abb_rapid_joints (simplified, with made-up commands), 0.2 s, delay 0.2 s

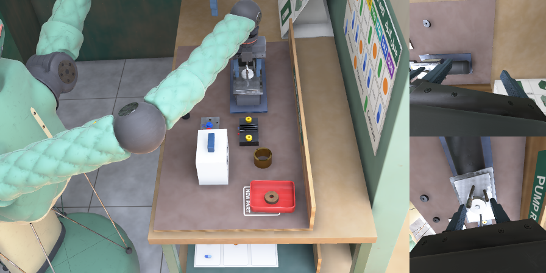R joints 111 -14 -96 68 -66 87 -25, 675 422 124, -1 0 -100, 96 26 -1, 55. L joints 16 114 -1 111 117 -96 19, 534 619 237, 0 0 -100, 0 100 0, 110. Torso joints 473. Camera 1005 -724 1125, -27 62 -73, 95 31 -9
T_ROB_R: MoveAbsJ [111.4,-14.4,-96.2,67.7,-66.5,87.2,-24.9], v10, fine, tool0;
T_ROB_R: g_MoveTo 54.7;
T_ROB_L: MoveAbsJ [16.0,113.5,-0.6,110.7,116.8,-96.4,18.8], v10, fine, tool0;
T_ROB_L: g_MoveTo 110.0;
Set_torso [472.6];

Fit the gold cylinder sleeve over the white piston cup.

T_ROB_R: MoveAbsJ [112.7,-13.7,-95.1,67.3,-65.8,88.7,-25.5], v150, fine, tool0;
T_ROB_L: MoveAbsJ [16.1,113.5,-0.6,110.7,116.8,-96.4,18.9], v10, fine, tool0;
